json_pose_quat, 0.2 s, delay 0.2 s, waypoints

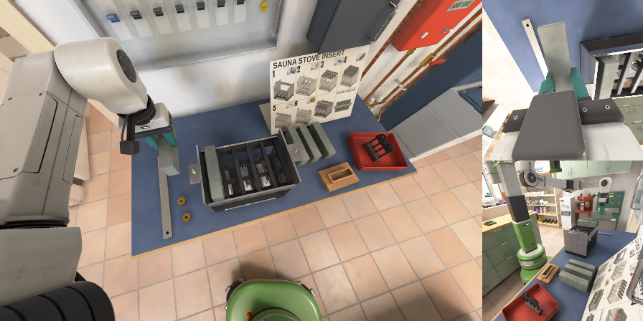R 727 416 258, 0 0 -100, 28 -96 0, 34. Camera 502 197 652, 41 1 -91, 3 -100 0
{"arm": {"position": [0.727, 0.416, 0.258], "rotation": [0.002, -0.990, -0.140, 0.000], "gripper": 0.034}}

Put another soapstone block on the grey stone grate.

{"arm": {"position": [0.709, 0.350, 0.307], "rotation": [0.002, -0.989, -0.145, 0.000], "gripper": 0.022}}
